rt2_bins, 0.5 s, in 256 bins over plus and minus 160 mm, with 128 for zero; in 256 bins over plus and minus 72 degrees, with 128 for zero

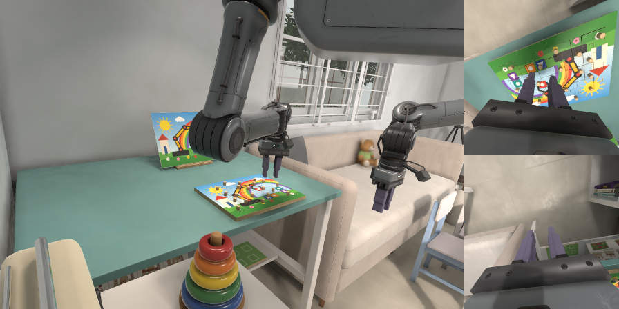R 290 -136 72, 0 0 -100, -81 59 0, 28. L 311 215 107, 5 2 -100, -41 91 0, 28. Base. Camera -552 104 408, 92 27 -27, 30 -95 8

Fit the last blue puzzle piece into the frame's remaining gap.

0 128 128 128 128 128 128 180 126 128 145 127 132 131 178 128 128 128
